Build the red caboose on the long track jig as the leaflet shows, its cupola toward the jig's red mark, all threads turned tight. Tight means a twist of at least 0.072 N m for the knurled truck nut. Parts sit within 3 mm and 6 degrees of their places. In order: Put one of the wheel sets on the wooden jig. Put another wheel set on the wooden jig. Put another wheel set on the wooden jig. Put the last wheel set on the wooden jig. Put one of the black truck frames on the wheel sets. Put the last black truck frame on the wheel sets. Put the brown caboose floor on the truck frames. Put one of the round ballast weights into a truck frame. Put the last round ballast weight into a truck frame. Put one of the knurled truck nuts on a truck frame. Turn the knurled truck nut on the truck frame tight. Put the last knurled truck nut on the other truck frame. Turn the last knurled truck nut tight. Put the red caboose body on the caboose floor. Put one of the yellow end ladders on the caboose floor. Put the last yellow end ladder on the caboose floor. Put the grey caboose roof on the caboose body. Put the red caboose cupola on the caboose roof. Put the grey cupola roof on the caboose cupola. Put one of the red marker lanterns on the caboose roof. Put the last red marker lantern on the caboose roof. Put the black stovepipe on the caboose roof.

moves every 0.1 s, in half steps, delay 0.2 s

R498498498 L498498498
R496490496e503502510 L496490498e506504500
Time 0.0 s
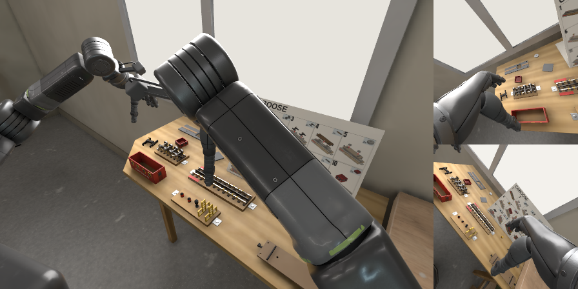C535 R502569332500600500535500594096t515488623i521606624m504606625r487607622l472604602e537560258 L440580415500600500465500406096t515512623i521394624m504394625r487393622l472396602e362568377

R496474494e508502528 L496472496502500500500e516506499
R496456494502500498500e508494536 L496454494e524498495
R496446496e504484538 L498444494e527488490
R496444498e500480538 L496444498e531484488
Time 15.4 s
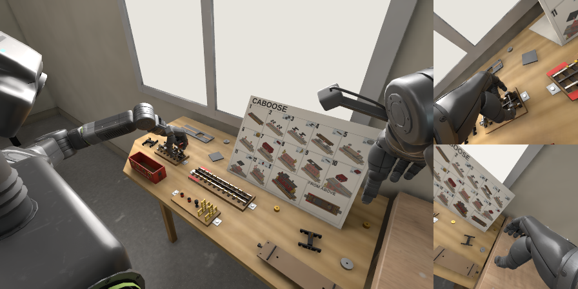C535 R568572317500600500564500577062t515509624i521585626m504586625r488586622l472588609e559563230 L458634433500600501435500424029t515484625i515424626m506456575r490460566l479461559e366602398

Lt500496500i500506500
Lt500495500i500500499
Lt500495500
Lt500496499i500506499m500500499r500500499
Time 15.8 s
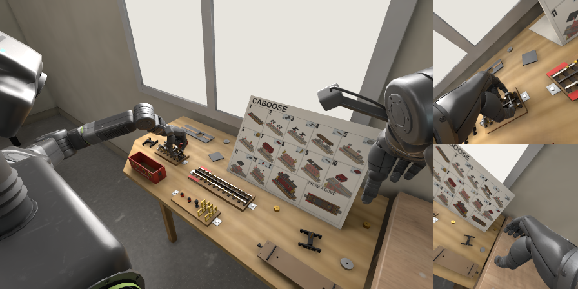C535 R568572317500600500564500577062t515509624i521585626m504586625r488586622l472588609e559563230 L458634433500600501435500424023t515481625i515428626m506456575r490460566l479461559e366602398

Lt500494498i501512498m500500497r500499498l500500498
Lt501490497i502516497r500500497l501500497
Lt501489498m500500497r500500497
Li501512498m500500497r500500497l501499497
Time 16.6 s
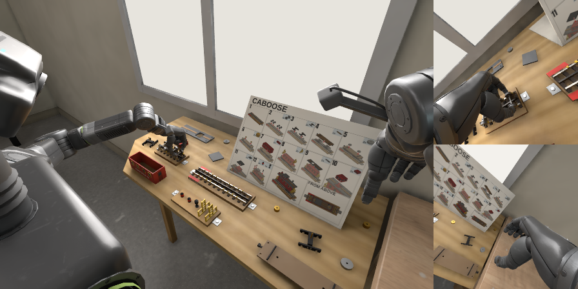C535 R568572317500600500564500577062t515509624i521585626m504586625r488586622l472588609e559563230 L458634433500600501435500424021t515479624i515430625m506456569r490460561l479460555e366602398

Lm500500497r500499497l500499498
hold
L498496498i502512497m500500497l500499498
L498490498m500499498r499499498
L498482498
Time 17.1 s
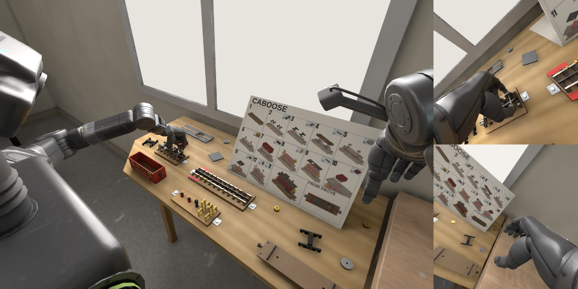C535 R568572317500600500564500577062t515509624i521585626m504586625r488586622l472588609e559563230 L458634433500600501435500424021t515479624i515430625m507456565r490459558l479459552e366602398

L500476498
L500468500t500489498m500499499r500498499l500499500
L500464500
L510464491
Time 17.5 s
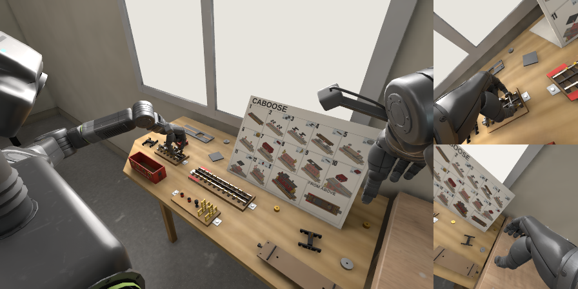C535 R568572317500600500564500577062t515509624i521585626m504586625r488586622l472588609e559563230 L458631433500600501435500424021t515479624i515430625m507455563r490458556l478459551e367600399

L527468474
L547474453
L564480436
L576484427
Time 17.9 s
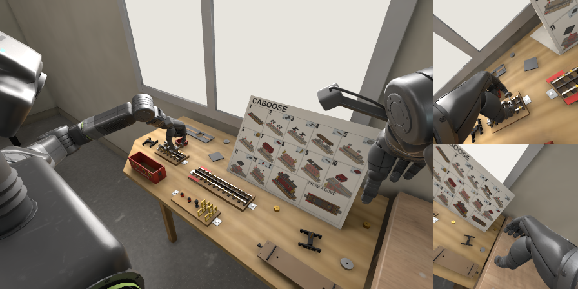C535 R568572317500600500564500577062t515509624i521585626m504586625r488586622l472588609e559563230 L461624430500600501435500424022t515480624i515431625m506455562r490457556l478458551e372600401

L580488423
L580490423500498498500
L578494423
L578496423
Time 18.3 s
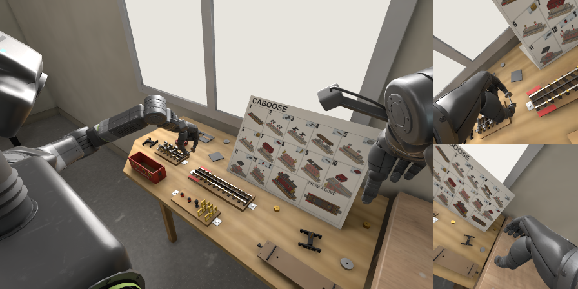C535 R568572317500600500564500577062t515509624i521585626m504586625r488586622l472588609e559563230 L477622415500600501435500424022t515480624i515431625m507455562r490457556l478458551e391604403

L578498423e600504490
L578500423e599502484
L578502425e599502478
L578508425e594504470
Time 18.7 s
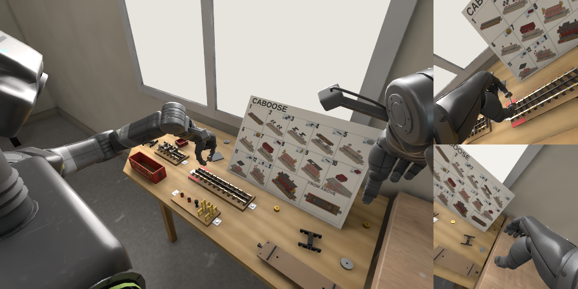C535 R568572317500600500564500577062t515509624i521585626m504586625r488586622l472588609e559563230 L491621401500600500436501423022t515480624i515431625m507455562r490457556l478458551e406606402

L576514425502498498500e590504465
L564522434
L547530449
L528532470
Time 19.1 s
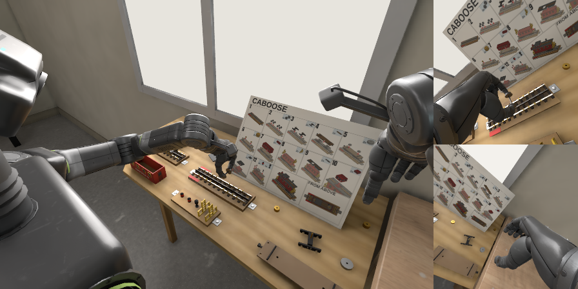C535 R569572317500600500564500577062t515509624i521585626m504586625r488586622l472588609e559563230 L510624384501600501436501423022t515480624i515431625m506455562r490457556l478458551e429607394

L511528487
L500518498
L498510500
R498498500
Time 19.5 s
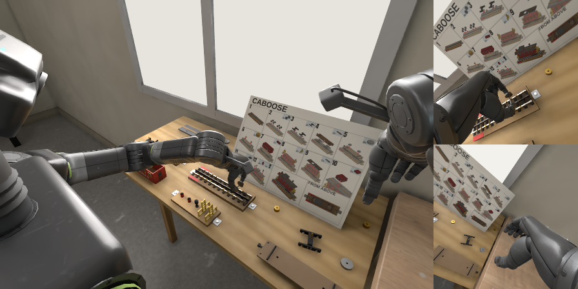C535 R569572317500600500564500577062t515509624i521585626m504586625r488586622l472588609e559562230 L515630378501600501437501423022t515480624i515431625m506455562r490457556l478458551e432610391

hold
hold
L496498500
hold
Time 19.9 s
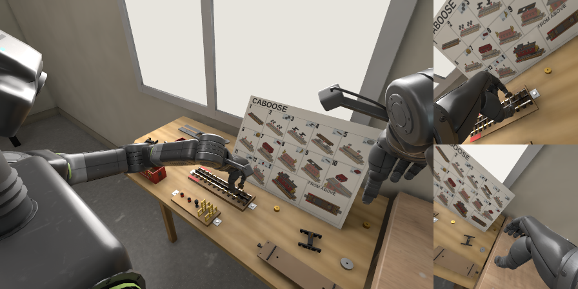C535 R569572317500600500564500577062t515509624i521585626m504586625r488586622l472588609e559563230 L516631378501600501437502423022t515480624i515431625m507455562r490457556l478458551e432610391

hold
Lt502488498
hold
L496498500
hold
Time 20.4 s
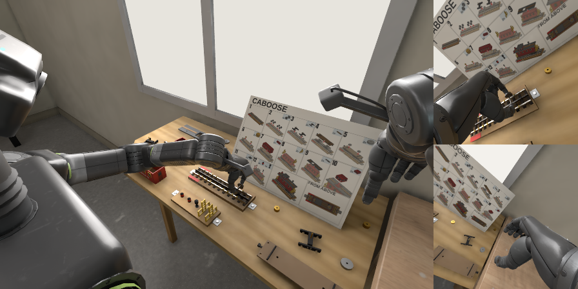C535 R569572317500600500564500577062t515509624i521585626m504586625r488586622l472588609e559563230 L515631378501600501436502423022t515480624i515431625m506455562r490457556l478458551e432610391

hold
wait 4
L496500498498500502500
L496504500498498502500
L498508500
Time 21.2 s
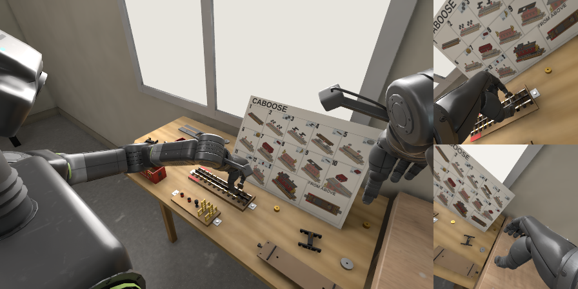C535 R569572317500600500564500577062t515509624i521585626m504586625r488586622l472588609e559563230 L515631378501600501436502423022t516480624i515431625m507455562r490457556l478458551e431610391

L498508500
L498506498
L498506500t500488498
L498504500
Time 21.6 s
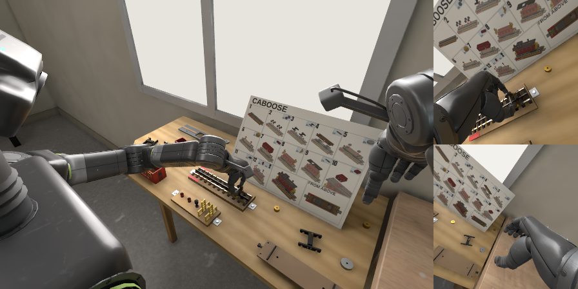C535 R569572317500600500564500577062t515509624i521585626m504586625r488586622l472588609e559563230 L515633378500600500437500422022t516480624i515431625m507455562r490457556l478458551e431611391

L496502500
hold
hold
hold
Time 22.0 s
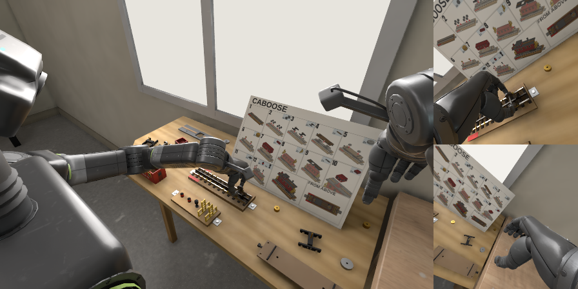C535 R569572317500600500564500577062t515509624i521585626m504586625r488586622l472588609e559563230 L515634378500600501437500422022t516480624i515430625m507455562r490457556l478458551e431612391

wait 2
Lt500494499i501506499
Lt500501500i500501500
Li500499500
Lt500502500i500498500
Lt500502500i500498500
Lt500503500i500498500
L498498500t500508500i500490500m500501504r500502504l501502502
Li500487500m500502507l500501503
Lt500505500i500491500m500501508r500502507l501502506
Li500498500m500501507l500501503
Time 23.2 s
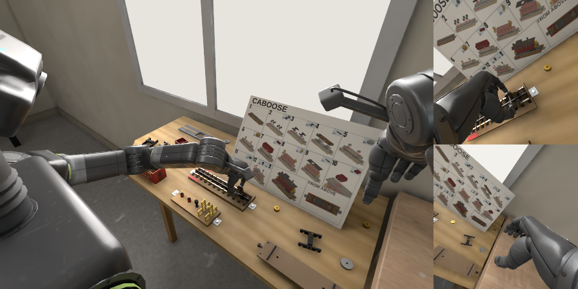C535 R569572317500600500564500577062t515509624i521585626m504586625r488586622l472588609e559563230 L515634378500600500437500422032t515486624i515422626m507455564r490458558l478459552e431612391

Lm500500505
Lr500500502l500500502
L498494498r500500502
L496488498m500500501r500500502
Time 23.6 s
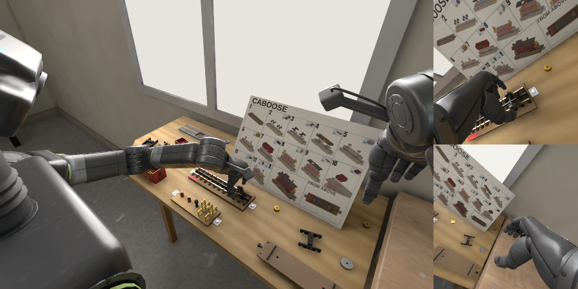C535 R569572317500600500564500577062t515509624i521585626m504586625r488586622l472588609e559563230 L515634378500600500437500422037t515489624i515417626m507457572r490459563l478460556e431612391

L496480498r500500502l501500502
L496472498
L498470498
L498476500
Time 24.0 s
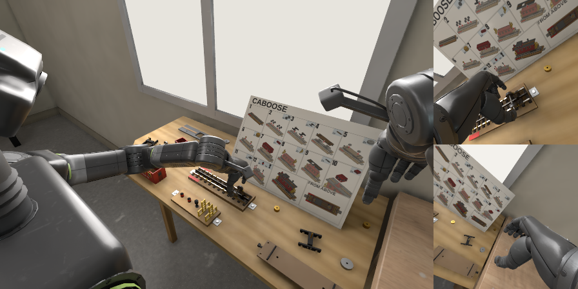C535 R569572317500600500564500577062t515509624i521585626m504586625r488586622l472588609e559563230 L515632378500600501437500422037t516489624i515417626m506457574r490459566l479460559e432611391

L498484500
Ll500501500
hold
hold
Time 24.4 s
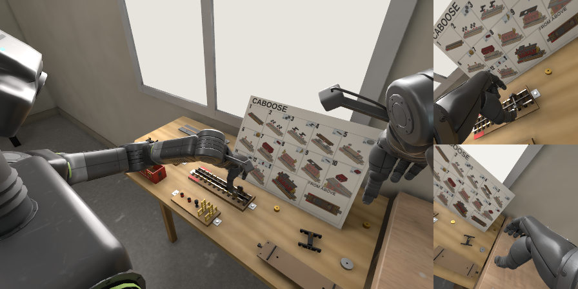C535 R569572317500600500564500577062t515509624i521585626m504586625r488586622l472588609e559563230 L515628378500600500437500422037t516489624i515417626m506457574r490459566l479460559e433609391

L475494520t500501500i500499500
L452490543e450494529
L428486564
L416484575
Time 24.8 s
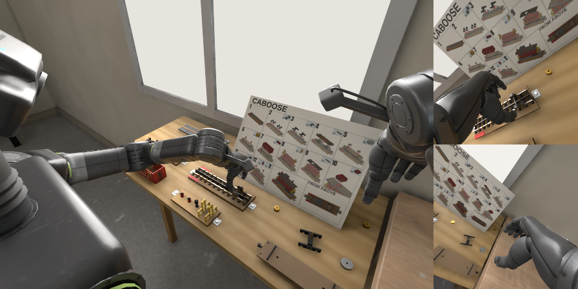C535 R569572317500600500564500577062t515509624i521585626m504586625r488586622l472588609e559563230 L512627380500600501437500422037t515489624i515417626m506457574r490459566l479461559e428609394

L411486581
L411486581500502500500
L411486581
R498498498 L411488581e393478516
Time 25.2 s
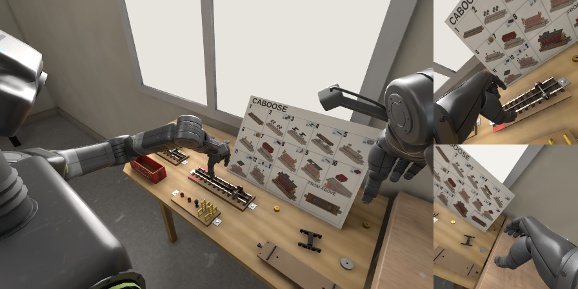C535 R568572318500600500564500577062t515509624i521585626m504586625r488586622l472588609e559563230 L498625394500600501437501422038t515490624i515417626m506457574r490459566l479461559e414608399

L411490581
L409490584
L409492582
L409496584
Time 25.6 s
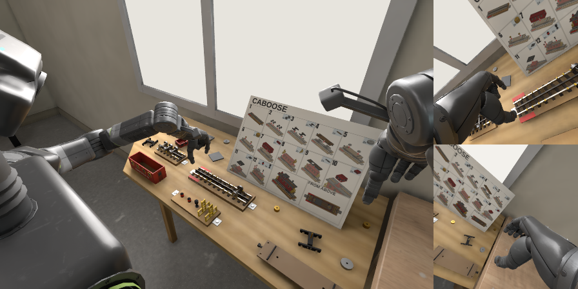C535 R569572317500600500564500577062t515509624i521585626m504586625r488586622l472588609e559563230 L478623413500600501436501423038t515490624i515417626m506457574r490459566l479461559e386603403

L411502581500502500500
L414508577
L430518562
L451526545
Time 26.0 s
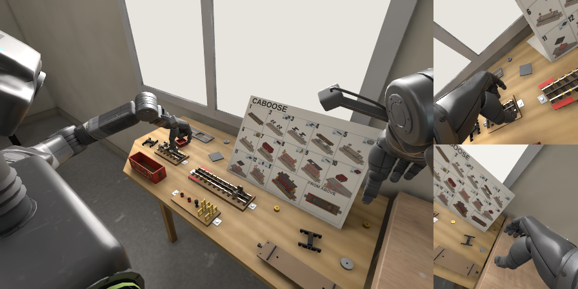C535 R568572317500600500564500577062t515509624i521585626m504586625r488586622l472588609e559563230 L460623430500600500436500423038t515490624i515417626m506457574r490459566l479461559e367599400

L475524524
L490516509
hold
hold
